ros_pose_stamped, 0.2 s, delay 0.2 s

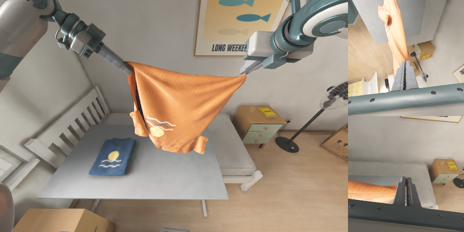R 597 -211 773, 77 -1 -64, -3 -100 -3, 5. L 600 238 758, 26 -62 -74, 97 17 20, 3. Base. Camera 141 9 921, 76 7 -65, 9 -100 0
right_pose: {position: {x: 0.5971, y: -0.2108, z: 0.7726}, orientation: {x: -0.906, y: 0.020, z: -0.422, w: 0.006}}
right_gripper: {position: 0.0047}
left_pose: {position: {x: 0.6004, y: 0.2385, z: 0.7581}, orientation: {x: 0.628, y: 0.690, z: -0.151, w: 0.326}}
left_gripper: {position: 0.0027}
base: {forward: 0.0000, left: 0.0000, turn_left: 0.000}

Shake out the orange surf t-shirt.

right_pose: {position: {x: 0.5971, y: -0.2109, z: 0.7727}, orientation: {x: -0.906, y: 0.019, z: -0.422, w: 0.006}}
right_gripper: {position: 0.0028}
left_pose: {position: {x: 0.6004, y: 0.2386, z: 0.7584}, orientation: {x: 0.628, y: 0.690, z: -0.151, w: 0.326}}
left_gripper: {position: 0.0000}
